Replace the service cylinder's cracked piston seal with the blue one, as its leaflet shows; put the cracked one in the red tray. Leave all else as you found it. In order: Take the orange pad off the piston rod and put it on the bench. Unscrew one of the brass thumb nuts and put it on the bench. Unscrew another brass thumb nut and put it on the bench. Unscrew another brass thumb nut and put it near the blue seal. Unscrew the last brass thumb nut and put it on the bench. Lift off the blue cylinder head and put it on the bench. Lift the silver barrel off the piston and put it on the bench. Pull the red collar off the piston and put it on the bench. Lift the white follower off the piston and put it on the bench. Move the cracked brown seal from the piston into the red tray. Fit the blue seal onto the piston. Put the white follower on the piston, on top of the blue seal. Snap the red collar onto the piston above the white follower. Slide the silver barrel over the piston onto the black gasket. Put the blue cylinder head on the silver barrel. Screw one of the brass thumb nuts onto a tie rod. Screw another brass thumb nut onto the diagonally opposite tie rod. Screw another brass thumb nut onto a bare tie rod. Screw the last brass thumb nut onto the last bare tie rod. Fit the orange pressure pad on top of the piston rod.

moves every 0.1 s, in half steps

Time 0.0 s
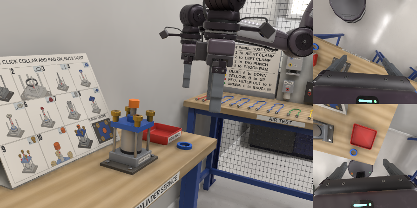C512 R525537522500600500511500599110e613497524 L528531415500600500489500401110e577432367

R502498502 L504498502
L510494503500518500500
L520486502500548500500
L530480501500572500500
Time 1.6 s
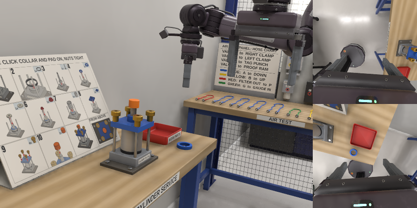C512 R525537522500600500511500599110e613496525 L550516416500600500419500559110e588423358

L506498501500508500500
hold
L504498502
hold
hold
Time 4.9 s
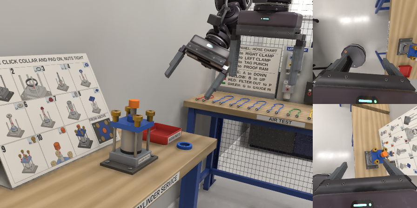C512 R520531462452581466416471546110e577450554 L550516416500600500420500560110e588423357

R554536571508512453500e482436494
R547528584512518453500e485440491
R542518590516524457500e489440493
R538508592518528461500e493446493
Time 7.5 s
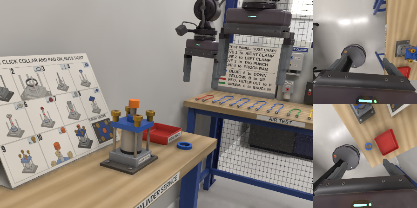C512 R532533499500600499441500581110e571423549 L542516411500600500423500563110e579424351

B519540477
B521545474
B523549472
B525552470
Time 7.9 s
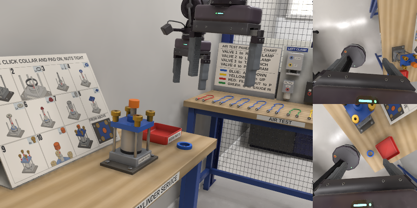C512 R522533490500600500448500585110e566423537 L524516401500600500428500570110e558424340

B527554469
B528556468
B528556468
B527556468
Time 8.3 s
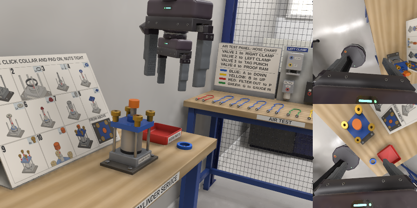C512 R508534480500600500457500590110e557423523 L502516391500600500435500576110e530424327

B526555468
B526553469
B524549471
B522545474
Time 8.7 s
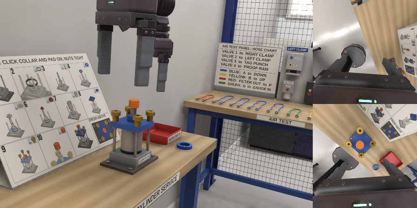C512 R497533473500600500464500593110e548423510 L483516385500600500442500581110e502424318

B520541477
B517535480
B514529483
B511523487
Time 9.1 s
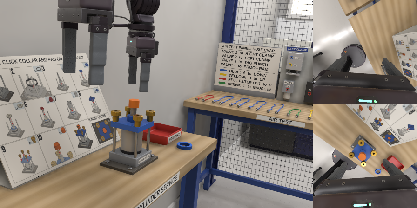C512 R487534468500600500471500596110e541423502 L467516381500600500448500585110e483424313

B507516491
B504508495
hold
hold
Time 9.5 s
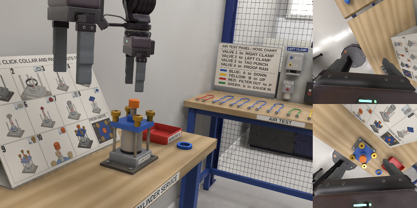C512 R485533467500600500472500596110e539423500 L464516380500600500449500586110e477424312

hold
hold
hold
hold
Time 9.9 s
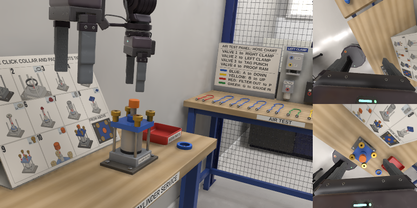C512 R485533467500600500472500596110e539423500 L464516380500600500449500586110e477424312

L502498500
Re500504500 Le498504504
R506496503 L506496503
Re502508500 Le500512502
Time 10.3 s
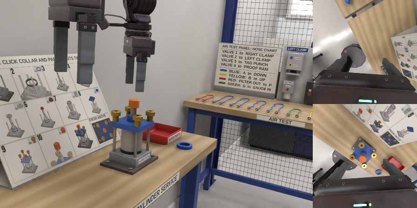C512 R485533467500600500472500596110e539423500 L464516381500600500449500586110e478424312

Re502512500 Le500518502
Re502514500 Le500522500
Re504514500 L502496502e500520502
Re504518500 Le500522502
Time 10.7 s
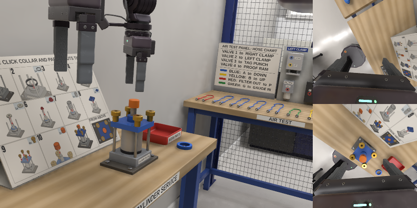C512 R485533467500600500472500596110e540426501 L464516381500600500449500586110e478429311

Re506518501 Le500526502
Re506518501 L504496500e502526500
Re506520501 Le502524502
Re506520501 Le502514504
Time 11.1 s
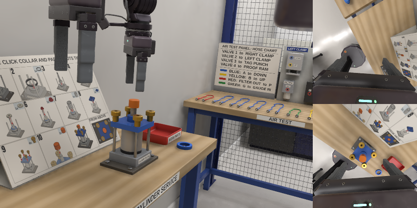C512 R485533467500600500472500596110e542429502 L464516381500600500449500586110e479434310

Re504520498 Le503504506
Re504520498 Le505502507
Re506520499 Le505504507
Re506522499 Le507504507
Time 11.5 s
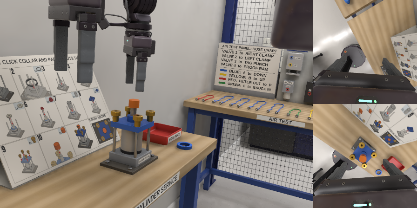C512 R485533467500600500472500596110e544433502 L464516381500600500449500586110e481436310

Re506522499 L504500500e507506507
Re504522496 Le507506507
Re504520496 Le507506507
R502500500e502518496 Le507506507
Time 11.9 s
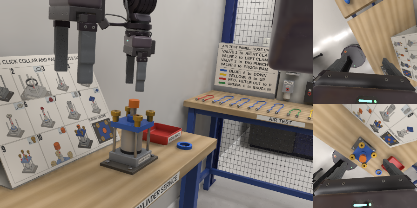C512 R485533467500600500472500596110e546438502 L464516381500600500449500586110e484437310

Re502514496 Le505504507
Re500512496 Le503502506
Re500510498 Le501502506
hold
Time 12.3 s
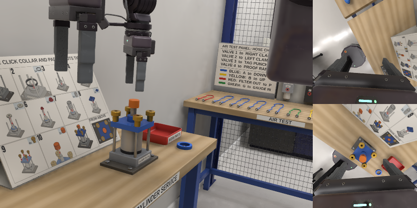C512 R485533467500600500472500596110e547440502 L464516381500600500449500586110e485438310

R504502502e498506498 L502500500e499500506
hold
R504500500
hold
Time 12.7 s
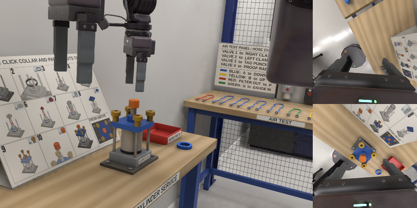C512 R485533467500600500472500596110e548441502 L464516380500600500449500586110e486439310

hold
R505522494500498500460
R507542491500498500460
R507546493500498500460
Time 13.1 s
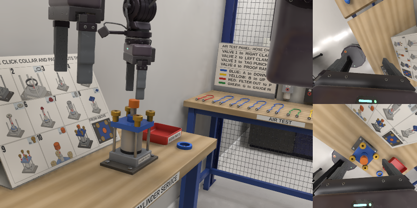C512 R486539466500600500471500596097e546443502 L464516380500600500449500586110e486439310

R505540494500498500460
R504532498500500500460
R504520500500500502464
R504508500
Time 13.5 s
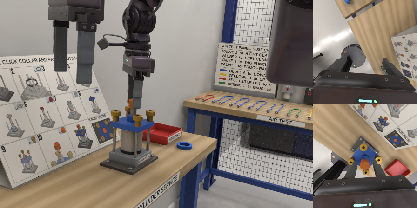C512 R486545465500600500471500596047e544447502 L464516380500600500449500586110e486439310

R504502500
hold
hold
R504498500500500500460
hold
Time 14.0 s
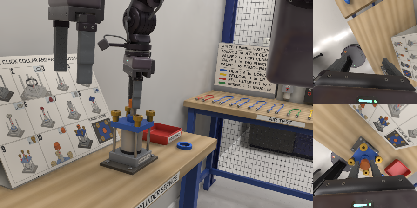C512 R486546465500600500470500596028e544447502 L464516380500600500449500586110e486439310

hold
hold
hold
hold
R502488502
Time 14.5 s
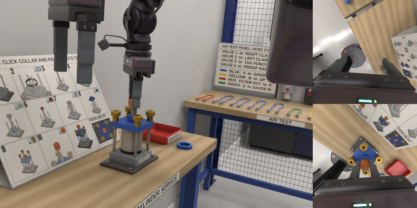C512 R486546465500600500470500596027e545447502 L464516380500600500449500586110e486439310

R502476500
R502472500
R504472500
R504474500e501482492
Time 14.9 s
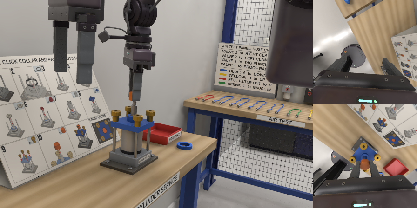C512 R486541465500600500470500596027e546445502 L464516380500600500449500586110e486439310

R504472504
R500478526
R495488554
R491510576
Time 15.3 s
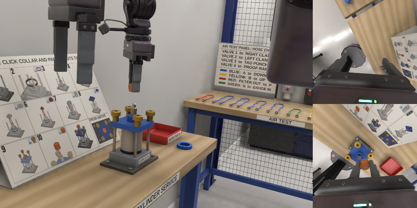C512 R485536473500600500470500596027e548442503 L464516380500600500449500586110e486439310

R491532583
R490544585
R491548583
R491550580e494524503
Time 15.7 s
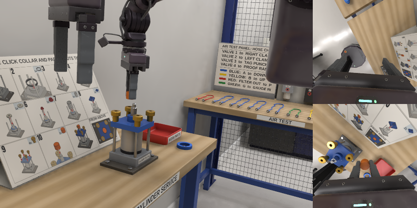C512 R482547492500600499470501596027e550447507 L464516381500600500449500586110e486439310

R493554578e490528501
R491556576e488550505
R491560574e486558503
R494564572e484564499
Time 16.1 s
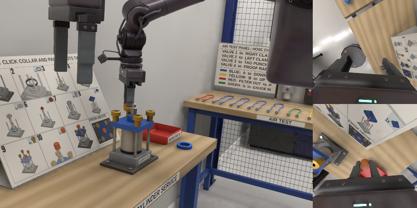C512 R480560509500600499470501596027e548456508 L464516381500600500449500586110e486439310

R494568566e482566494
R495572552
R497570538e478566480
R498560524
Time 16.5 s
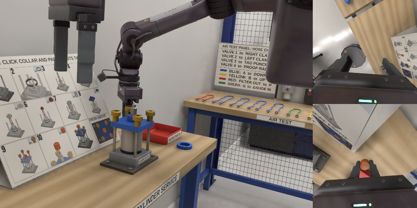C512 R478576520500600499471501596027e544470506 L464516381500600500449500586110e486439310

R501550512502500500500
R502538502
R502528498
R504516500
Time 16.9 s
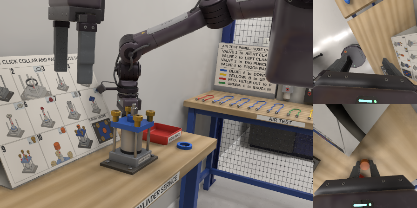C512 R478584520500600500470500595027e542477503 L464516381500600500449500586110e486439310

hold
hold
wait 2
R504500498500500500511
hold
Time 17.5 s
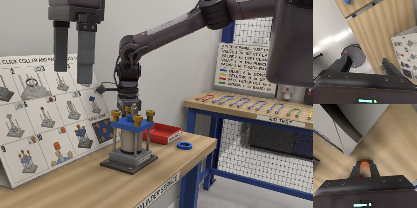C512 R478584520500600500470500596027e542478503 L464516381500600500449500586110e486439310

hold
hold
R502492500
R502472500
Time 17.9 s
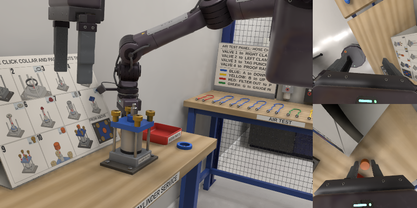C512 R478584520500600500470500595038e542478503 L464516381500600500449500586110e486439310

R504448496500502500500
R509426487500508500500
R514414475500516500500
R520418458500520500500
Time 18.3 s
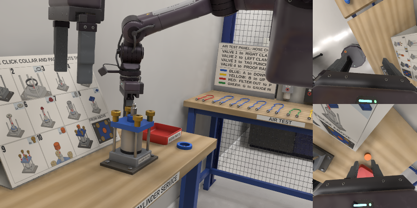C512 R479567517500600501479499598038e547468508 L464516381500600500449500586110e486439310

R525428442500520500500e528458521
R528438432500518500500e523462514
R529444426498518500500
R531450422498520500500e512474505
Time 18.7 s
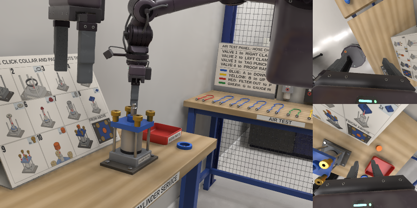C512 R484555503499600501491499600038e554460513 L464516381500600500449500586110e486439310

R533456421500520498500e506464499
R531458418498520500500e499456490
R534464417498520500500e497466490
R536468415500518500500e493472487
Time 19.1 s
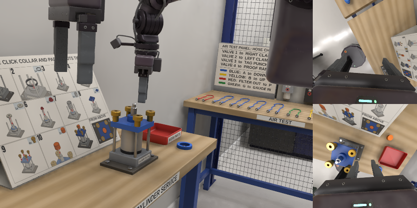C512 R492545483500600501508499600038e556451512 L464516380500600500449500586110e486439310

R534476417500518500500e485476483
R528500430498518498500e483492486
R523522448498514498500
R512532473498508500500
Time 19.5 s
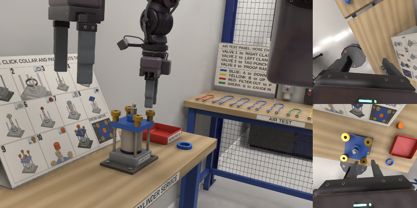C512 R497546469500600501520499598038e553449510 L464516380500600500449500586110e486439310

R505532492
R502526502
R504516500
R504506500
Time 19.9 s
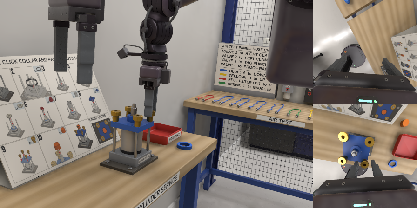C512 R497551469500600500521500598038e551453510 L464516381500600500449500586110e486439310

R504502500
hold
hold
R502498500500500500462
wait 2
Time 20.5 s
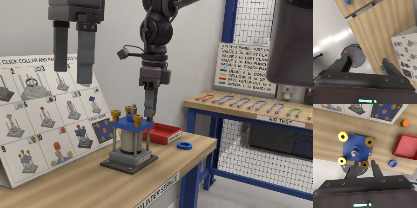C512 R497552469500600500520500598035e551453510 L464516381500600500449500586110e486439310

hold
hold
hold
R504500502500492500500
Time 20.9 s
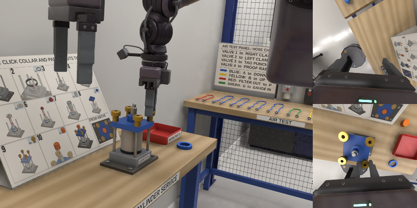C512 R497552469500600500520500598023e551453510 L464516380500600500449500586110e486439310

R504500502500454500500
R504500502500414500500e495478490
R504500502500396500500
R504500502500392500500
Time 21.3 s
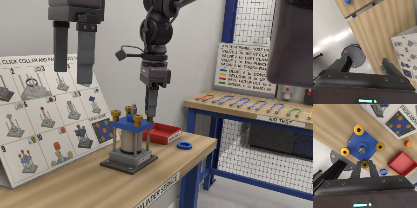C512 R497552469500600500477500597023e551449508 L464516380500600500449500586110e486439310

R504498502500392500500e493474485 L504498502
R504498502500392500500
R504498502500392500500
R502498502500392500500e493476483
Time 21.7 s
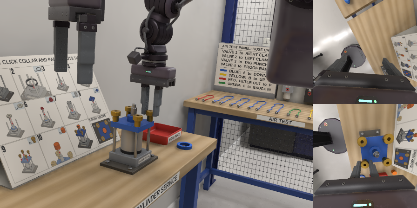C512 R497551468500600500408500539023e550444506 L464516380500600500449500586110e485439311

R502498502500392500500e493490489
R502498502500394500500
R502498502500394500500e498502500
R502498502500392500500
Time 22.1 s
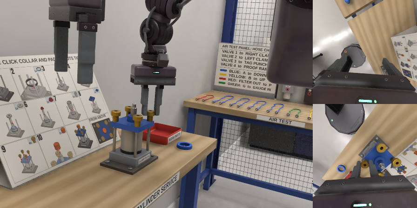C512 R497551468500600500409500459023e550442504 L464516381500600500449500586110e485439311

R502498502500392500500e498502500
R502498502500392500500
R502498502500392500500e498502500
R502498502500392500500
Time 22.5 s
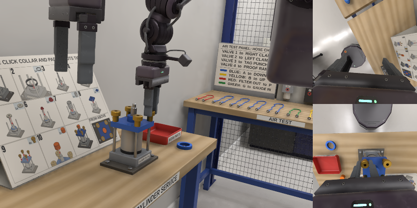C512 R497551469500600500469500405023e550442504 L464516381500600500449500586110e485439311

R502498502500392500500e498504500
R502498502500392500500
R502498502500394500500e498502500
R502498502500392500500
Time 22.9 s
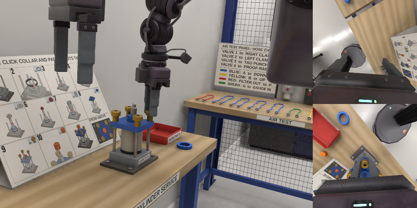C512 R497551469500600500548500412023e550442504 L464516381500600500449500586110e486439310

R502498502500392500500e496504498
R502498500500392500500
R502498500500392500500e496502498
R502498500500394500500
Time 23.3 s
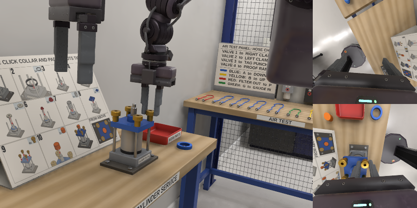C512 R497551469500600500597500476023e550441504 L464516381500600500449500586110e485439310

R502498500500406500500
R502498500500422500500
R502498500500454500500
hold
